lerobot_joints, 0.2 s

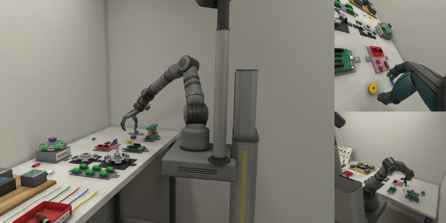R joints 76 28 44 108 23 35 -80, 455 -182 83, -1 0 -100, 91 41 0, 45, tips 13 11 104, 20 68 105, 6 67 105. Torso joints 492. Base. Camera -117 1267 436, 24 -96 -16, -97 -24 0
{"j1.pos": 75.8, "j2.pos": 28.1, "j3.pos": 44.4, "j4.pos": 108.4, "j5.pos": 23.1, "j6.pos": 34.9, "j7.pos": -79.6, "grip.pos": 55, "thumb_x.pos": 13.1, "thumb_y.pos": 10.6, "thumb_z.pos": 104.5, "index_x.pos": 20.3, "index_y.pos": 67.9, "index_z.pos": 105.4, "middle_x.pos": 5.9, "middle_y.pos": 67.5, "middle_z.pos": 105.3, "t1.pos": 492.0, "forward.pos": 0.0, "left.pos": 0.0, "turn_left.pos": 0.0}

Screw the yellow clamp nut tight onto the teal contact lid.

{"j1.pos": 75.0, "j2.pos": 33.3, "j3.pos": 43.6, "j4.pos": 109.6, "j5.pos": 22.4, "j6.pos": 29.7, "j7.pos": -82.8, "grip.pos": 55, "thumb_x.pos": 13.2, "thumb_y.pos": 10.7, "thumb_z.pos": 104.5, "index_x.pos": 20.3, "index_y.pos": 68.1, "index_z.pos": 105.4, "middle_x.pos": 5.8, "middle_y.pos": 67.5, "middle_z.pos": 105.3, "t1.pos": 492.1, "forward.pos": 0.0, "left.pos": -0.1, "turn_left.pos": 0.0}
